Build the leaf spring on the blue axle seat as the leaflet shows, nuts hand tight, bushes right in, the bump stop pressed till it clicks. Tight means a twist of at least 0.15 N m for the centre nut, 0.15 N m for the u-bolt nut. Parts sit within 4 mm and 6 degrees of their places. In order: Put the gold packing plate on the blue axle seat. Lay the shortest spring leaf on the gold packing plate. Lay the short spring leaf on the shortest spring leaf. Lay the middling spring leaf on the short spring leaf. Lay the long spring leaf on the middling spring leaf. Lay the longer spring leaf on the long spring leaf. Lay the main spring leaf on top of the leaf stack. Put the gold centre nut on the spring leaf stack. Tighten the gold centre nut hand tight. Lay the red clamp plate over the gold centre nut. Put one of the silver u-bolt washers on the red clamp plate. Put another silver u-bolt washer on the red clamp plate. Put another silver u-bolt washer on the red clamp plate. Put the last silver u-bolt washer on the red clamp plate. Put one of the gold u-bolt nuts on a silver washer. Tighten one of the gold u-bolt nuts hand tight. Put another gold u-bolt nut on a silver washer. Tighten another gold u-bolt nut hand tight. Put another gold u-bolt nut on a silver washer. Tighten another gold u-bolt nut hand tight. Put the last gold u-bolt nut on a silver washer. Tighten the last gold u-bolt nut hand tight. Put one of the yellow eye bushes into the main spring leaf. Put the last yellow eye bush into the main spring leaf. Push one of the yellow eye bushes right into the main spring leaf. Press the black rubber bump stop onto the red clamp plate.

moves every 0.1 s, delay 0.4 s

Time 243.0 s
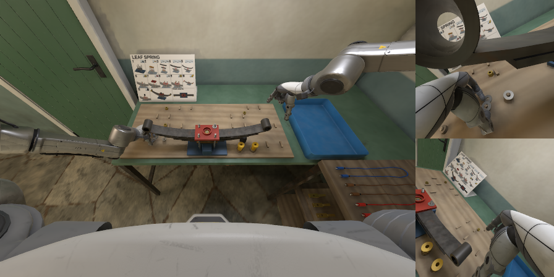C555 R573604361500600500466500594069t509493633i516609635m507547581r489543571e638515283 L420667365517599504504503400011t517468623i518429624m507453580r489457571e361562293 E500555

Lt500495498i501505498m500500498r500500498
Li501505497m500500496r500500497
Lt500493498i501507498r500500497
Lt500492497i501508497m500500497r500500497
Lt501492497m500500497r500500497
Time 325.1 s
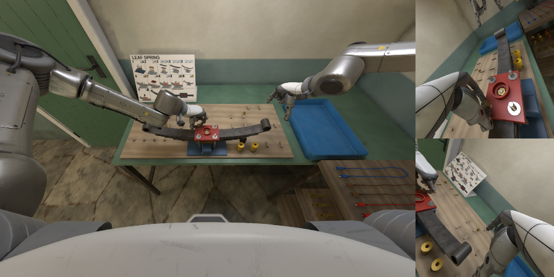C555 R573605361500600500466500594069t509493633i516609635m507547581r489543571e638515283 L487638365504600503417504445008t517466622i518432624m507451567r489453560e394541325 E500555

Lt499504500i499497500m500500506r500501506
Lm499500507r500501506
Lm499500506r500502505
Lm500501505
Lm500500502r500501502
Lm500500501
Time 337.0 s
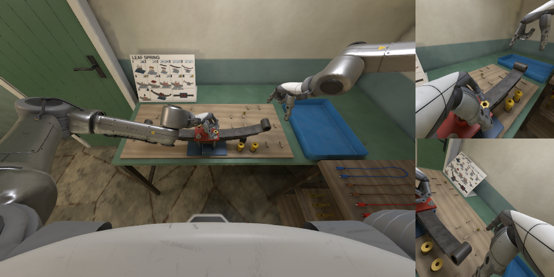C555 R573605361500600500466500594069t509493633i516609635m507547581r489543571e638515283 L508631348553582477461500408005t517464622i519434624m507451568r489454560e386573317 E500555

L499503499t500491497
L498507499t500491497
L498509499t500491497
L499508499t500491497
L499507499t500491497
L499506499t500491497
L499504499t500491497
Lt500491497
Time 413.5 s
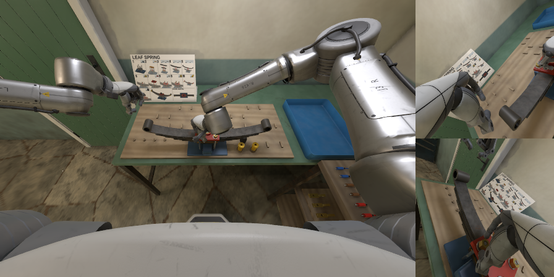C555 R489636349498600504443496582016t516528622i518573624m507547580r489543571e577538335 L424605362500600500466500406011t516469622i518429623m507453580r489457571e359516280 E500555

R510499491
R522500506
R518500518
R503500525i499495499
R484499516e481496504
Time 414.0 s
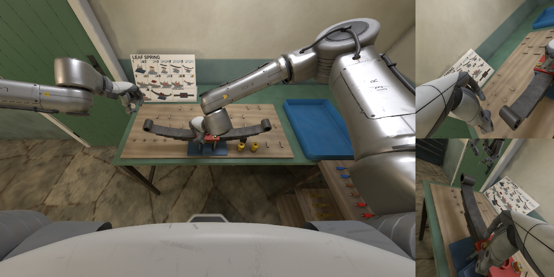C555 R488636345497600504441495580016t516528622i518573624m507547580r489543571e578539335 L424605362500600500466500406011t516469622i518429623m507453580r489457571e359516280 E500555

R474499496
R482499480
R499499472t501506499
R518499483t501505499
R528499501t500501500
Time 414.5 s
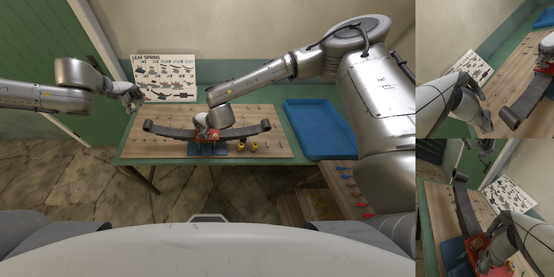C555 R488636353497600504441495581018t516526623i517573624m507547580r489543572e575537335 L424604362500600500466500406011t516469622i518429623m507453580r489457571e358516280 E500555

R520500517
R502501525
R484500515
R474499496
R482498480
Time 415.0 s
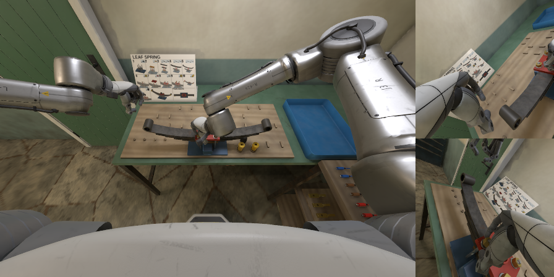C555 R492636347497600504441495580018t516528622i517578625m507547580r489543572e581537334 L425604362500600500466500406011t516469622i518429623m507453580r489457571e359516280 E500555

R499498472t501506499
R518499483t501505499
R528500502t500501500
R520500517e511491497
R502501525e494492501
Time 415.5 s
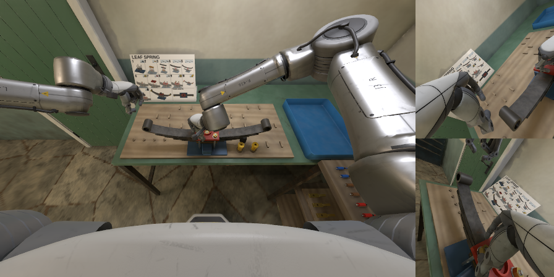C555 R485636348497600504441495580018t516526623i517573624m507547580r489543572e575538335 L424604362500600500466500406011t516469622i518429623m507453580r489457571e359516280 E500555

R484499515
R474499496
R482498480
R499498472t501506499
R518500483t501505499
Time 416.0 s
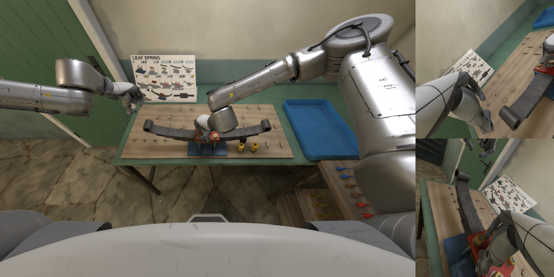C555 R490638353497600504441495581016t516528622i517573624m507547580r489543572e576537335 L424605362500600500466500406011t516469622i518429623m507453580r489457571e358517280 E500555

R528500502t500501500
R520500518
R503500525
R484499515
R474499496
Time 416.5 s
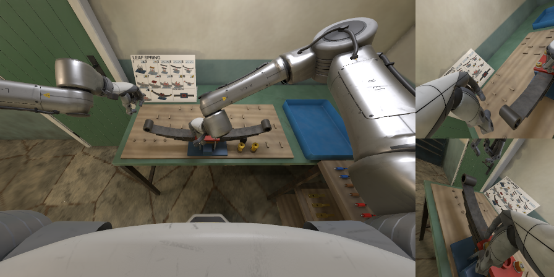C555 R489637345497600504441495580017t516528622i517575624m507547580r489543572e579538335 L424605362500600500466500406011t516469622i518429623m507453580r489457571e359516281 E500555

R482499480
R499498472t501506499
R518499482t501505499
R528500502
R520500518t500500499
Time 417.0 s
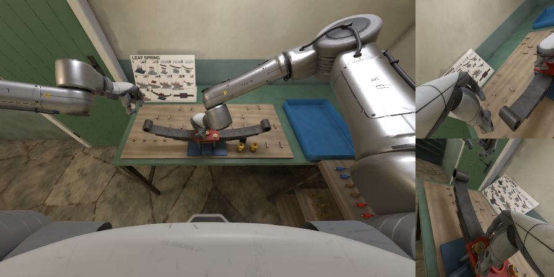C555 R486637350497600503441496580022t515522623i517573624m507547580r489543572e573538335 L424605362500600500466500406011t516469622i518429623m507453580r489457571e358516280 E500555

R502500525t500499500e496492500
R483499515e479495504
R473499496
R482498481
R500499472t501507499
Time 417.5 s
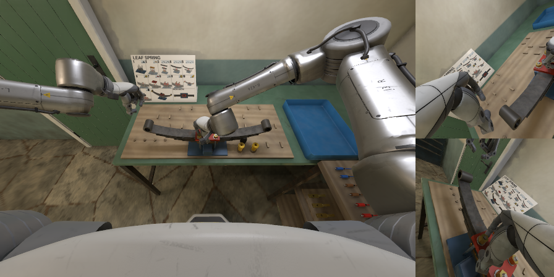C555 R492637350497600504441495581016t516529622i517574624m507547580r489543572e579537334 L424605362500600500466500406011t516469622i518429623m507453580r489457571e359517280 E500555

R519500482t501506499
R528500502t500502500
R520500518
R502500525t500499500
R484499515
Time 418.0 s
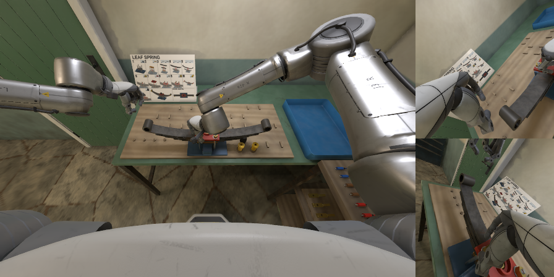C555 R487637345497600504441495580016t516528622i517573624m507547580r489543572e576538335 L424605362500600500466500406011t516469622i518429623m507453580r489457571e359516280 E500555

R474499496
R482499480
R499498473
R518499483t501505500
R528500502t500501500
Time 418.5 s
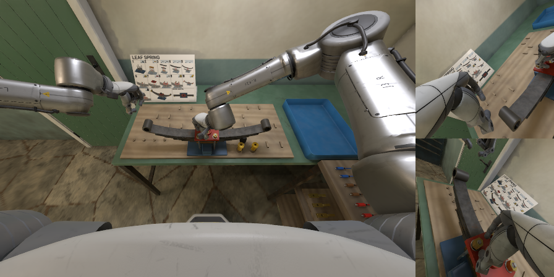C555 R488637353497600504441496581018t516526622i517573624m507547580r489543572e574537335 L424605362500600500466500406011t516469622i518429623m507453580r489457571e358516280 E500555

R520500517
R502501524e496492500
R483499515
R474499496
R483498480
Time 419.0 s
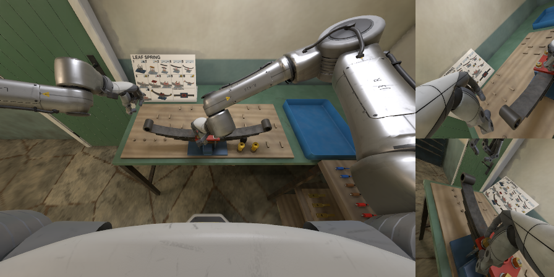C555 R492637348497600504441495581017t516529622i517577625m507547580r489543572e580537334 L424605362500600500466500406011t516469622i518429623m507453580r489457571e359516281 E500555

R500499473t501506499
R511500482t501505499
R508500500t500501500
R504499511
R504499510
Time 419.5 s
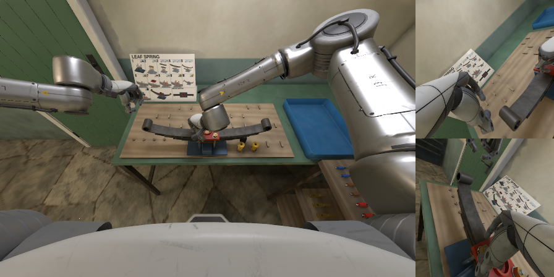C555 R485636348497600504441495580018t516526623i517573624m507547580r489543572e573536335 L424604362500600500466500406011t516469622i518429623m507453580r489457571e359516280 E500555

R504499505
R503499501
R502499499
hold
L501499499
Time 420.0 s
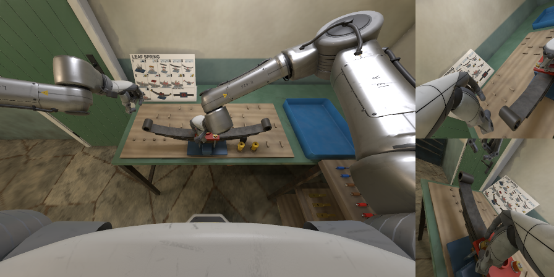C555 R488636349497600504441495581016t516528622i517573624m507547580r489543572e576536335 L424604362500600500466500406011t516469622i518429623m507453580r489457571e359516280 E500555

hold
hold
R497499495500499500500
R495499491
R498499487
R505500487
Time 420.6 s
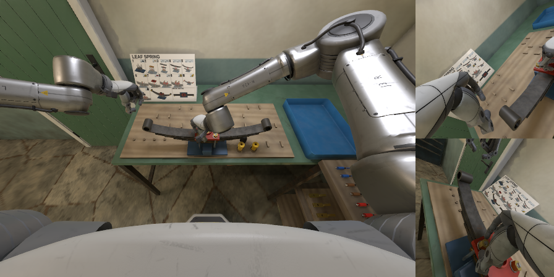C555 R489636349497600504441495581016t516528622i517573624m507547580r489543572e576536335 L424604362500600500466500406011t516469622i518429623m507453580r489457571e359516280 E500555

R516500499
R522500512499500500500
R512500523i500497499
R493499522
R479499506
